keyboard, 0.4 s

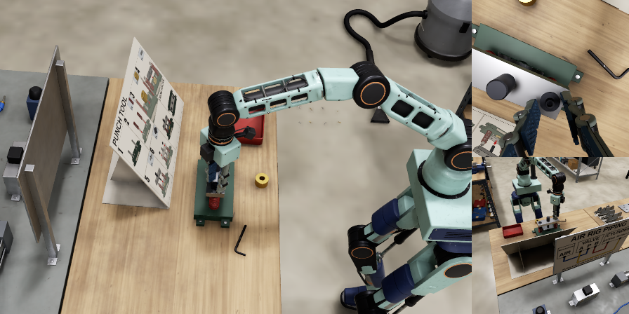R 58 1364 1025, 0 100 0, 61 0 -79, 32. Base. Camera 2410, 6 77 63, 100 -8 0

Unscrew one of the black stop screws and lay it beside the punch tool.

> f1 w1 e46
